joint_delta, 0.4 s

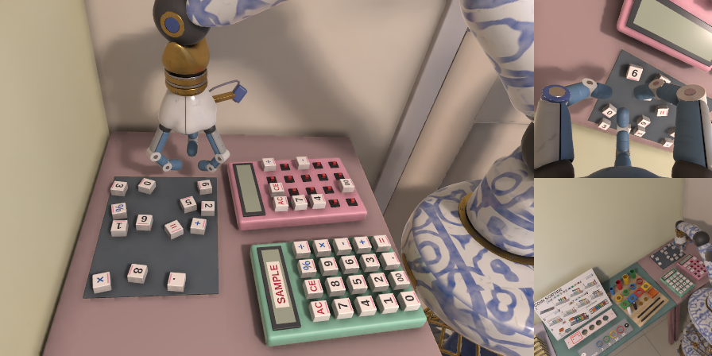R joints 9 42 -10 80 7 60 -106, 582 -140 57, -2 0 -100, 5 100 0, 32, tips 0 -24 133, 20 12 132, -21 12 133. Torso joints 517. Base. Camera 561 385 505, -16 -73 -67, -99 11 11

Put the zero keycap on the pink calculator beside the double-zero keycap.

R508619535308483562438500t500500500i500500501m500500500 B500500500
